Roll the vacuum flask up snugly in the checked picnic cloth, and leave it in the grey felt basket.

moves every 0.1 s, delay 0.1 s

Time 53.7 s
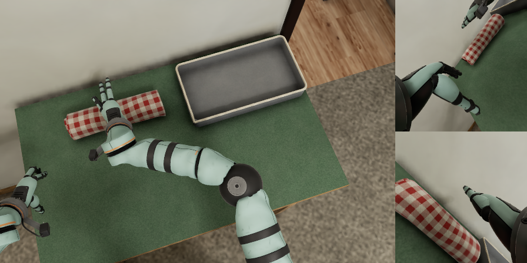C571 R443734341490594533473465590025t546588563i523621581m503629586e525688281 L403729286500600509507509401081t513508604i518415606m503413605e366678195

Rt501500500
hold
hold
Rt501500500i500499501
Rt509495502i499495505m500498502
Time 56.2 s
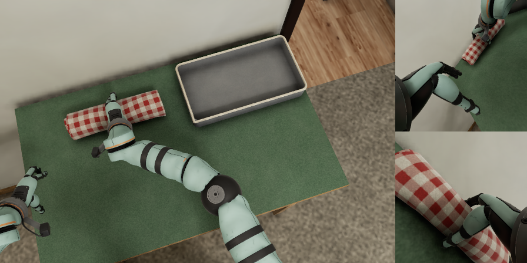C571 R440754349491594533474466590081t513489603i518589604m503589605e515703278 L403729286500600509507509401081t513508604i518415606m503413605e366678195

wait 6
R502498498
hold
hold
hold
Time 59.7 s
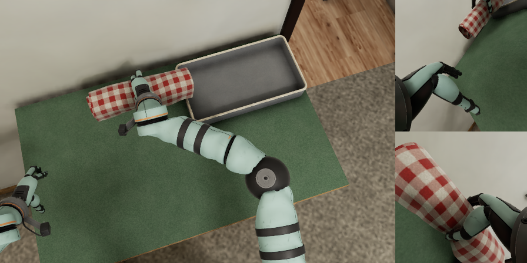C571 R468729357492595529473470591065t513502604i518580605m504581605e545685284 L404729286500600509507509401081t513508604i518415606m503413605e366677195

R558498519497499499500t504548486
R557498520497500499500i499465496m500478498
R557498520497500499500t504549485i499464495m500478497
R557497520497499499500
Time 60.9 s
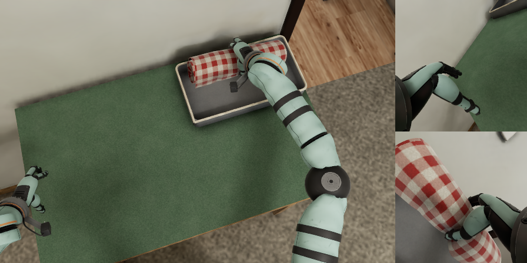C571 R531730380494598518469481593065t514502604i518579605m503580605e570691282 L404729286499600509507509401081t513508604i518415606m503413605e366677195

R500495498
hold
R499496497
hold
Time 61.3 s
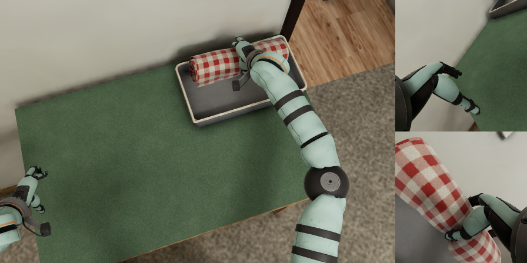C571 R531730380494598518470481593065t514502604i518579605m503580605e570691282 L404729286500600509507509401081t513508604i518415606m503413605e366677195

hold
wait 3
R499496496
hold
hold
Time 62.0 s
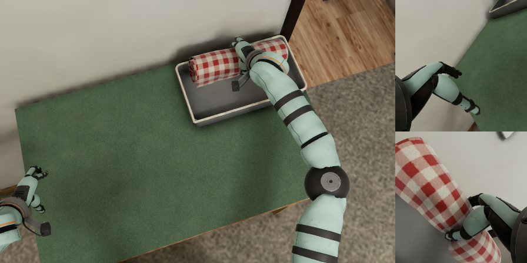C571 R530730379494598518470481593065t514502604i518579605m503580605e570691281 L404729286500600509507509401081t513508604i518415606m503413605e366677195

hold
hold
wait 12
R500497498
R501501498
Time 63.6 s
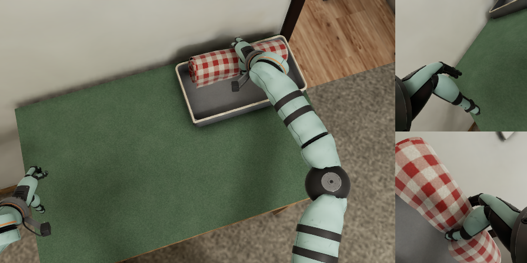C571 R530730379494598518469481593065t514502604i518579605m503580605e570691282 L404729286500600509507509401081t513508604i518415606m503413605e366677195

R501507498
R501516499
R502525499
R503529499
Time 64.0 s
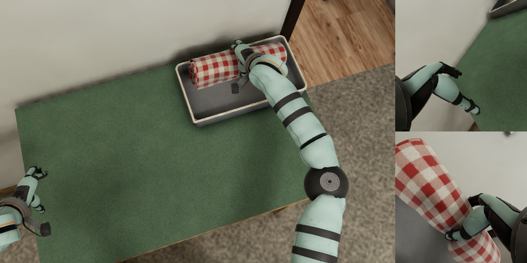C571 R531736380494598518469481593065t514502604i518579605m503581605e570695282 L404729286500600509507509401081t513508604i518415606m503413605e366677195

R502528498
R502522494e499510501
R504515489e506504498
R505509486e510501497
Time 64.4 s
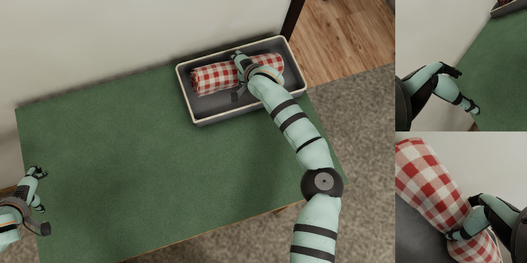C571 R532749379494598518469481593065t514503604i518579605m503580605e572699281 L404729286500600509507509401081t513508604i518415606m503413605e366677195

R505505485e510500497
R503503487e508500497
R502502489e505500499
R501500493499500501500t504549485e501501500
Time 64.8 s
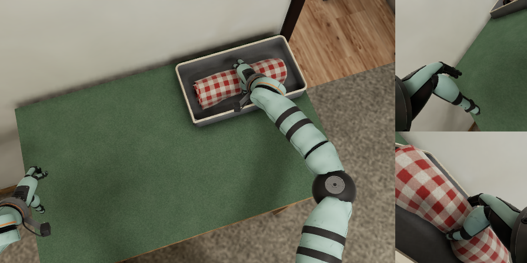C571 R533752374494598519469480593065t513503604i518579605m503581605e577698279 L404729286500600509507509401081t513508604i518415606m503413605e366678195

R501498496
hold
hold
hold
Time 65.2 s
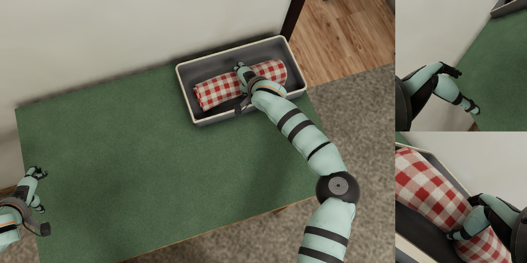C571 R534753373494598518469481593065t512503604i518580604m504581605e578698279 L404729286500600509507509401081t513508604i518415606m503413605e366678195

hold
hold
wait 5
R500499498t504546488i499468497m500479498
Rt502531497i499478501m500487500
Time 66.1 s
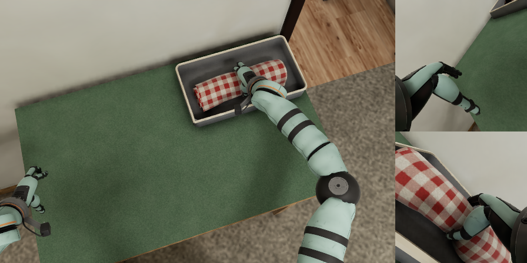C571 R534753373494598518469481593064t512503604i518580604m504581605e577698279 L404729286500600509507509401081t513508604i518415606m503413605e366678195

Rt501503502i499498502m500501501
Rt501489500i500508500m500508500
Rt501486498i500508499m500510500
Rt501487497i500508498
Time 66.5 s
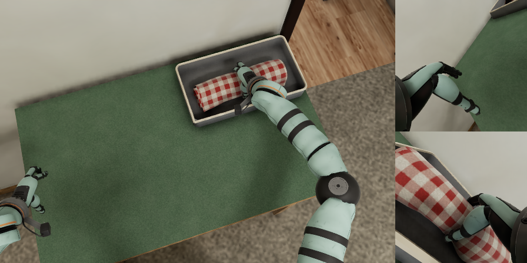C571 R534753373494598518469481593081t513494605i518587605m503587606e577698279 L404729285500600509507509401081t513508604i518415606m503413605e366678195

Rt500493498i500503499m500503500
Rt500498500
Rt500501501m500499500
hold
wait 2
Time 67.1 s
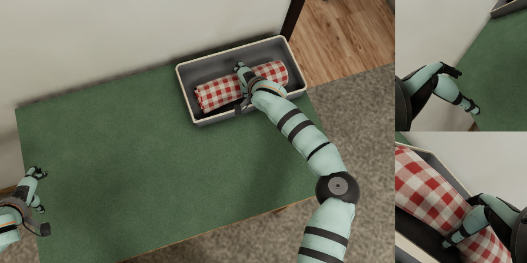C571 R534753373494598518469481593081t513489603i518590604m503590605e577698279 L404729286500600509507509401081t513508604i518415606m503413605e366678195

R500496498t500501500i500499500
R500492497
R501485496
R502475494
R503468492
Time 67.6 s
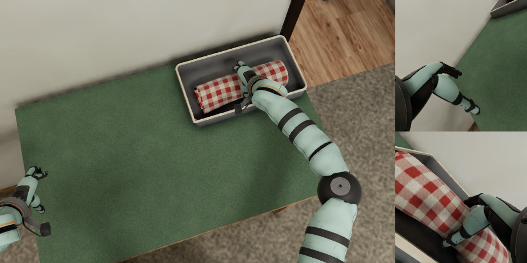C571 R534749373494598518469481593081t513490603i518589604m503590605e579695278 L404729286500600509507509401081t513508604i518415606m503413605e366678195

R503466489
R504467484
R507467475
R510467469
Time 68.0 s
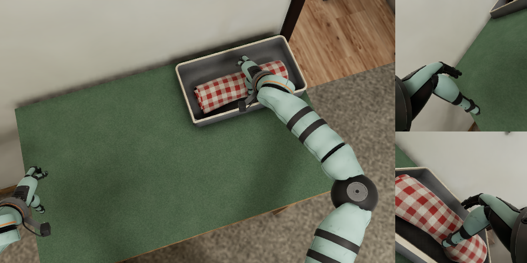C571 R536735367494598518469481593081t513490603i518589604m503590605e587687273 L404729286500600509507509401081t513508604i518415606m503413605e366678195

R511470468
R509475472
R506483481
R503490489
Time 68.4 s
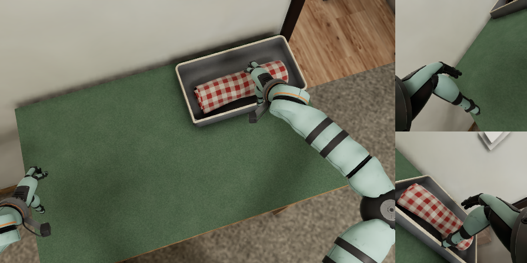C571 R540723355494598519470480593081t513490603i518589604m503590605e596682265 L404728285500600509507509401081t513508604i518415606m503413605e366678195

R501495494
hold
hold
hold
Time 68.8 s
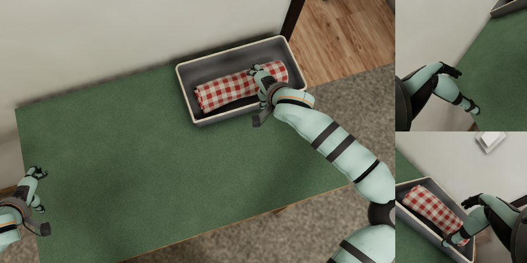C571 R540721353494598518469481593081t513490603i518589604m503590605e597681265 L404729286500600509507509401081t513508604i518415606m503413605e366678195

hold
hold
R500499500
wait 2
R500498499
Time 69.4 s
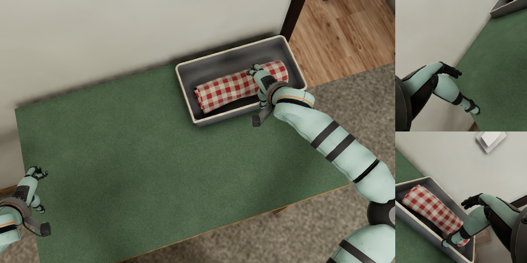C571 R540722353494598518469481593081t513490603i518589604m503590605e596681265 L404729286500600509507509401081t513508604i518415606m503413605e366678195

hold
hold
hold
hold
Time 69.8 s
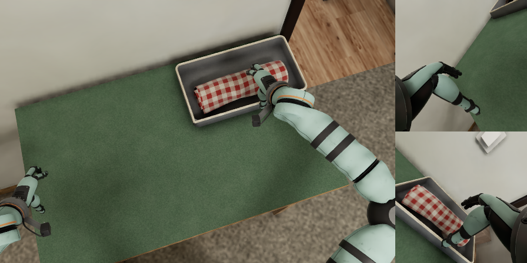C571 R540722353494598518469481593081t513490603i518589604m503590605e596681265 L404729286500600509507509401081t513508604i518415606m503413605e366678195

hold
hold
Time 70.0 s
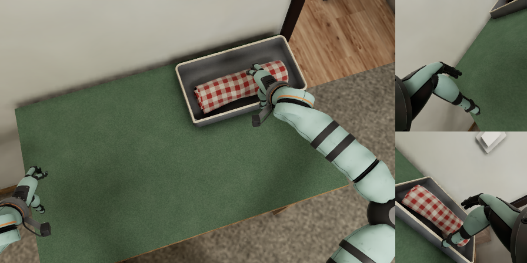C571 R540722353494598518469481593081t513490603i518589604m503590605e596681265 L404729286500600509507509401081t513508604i518415606m503413605e366678195

hold
hold
hold
hold
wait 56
done
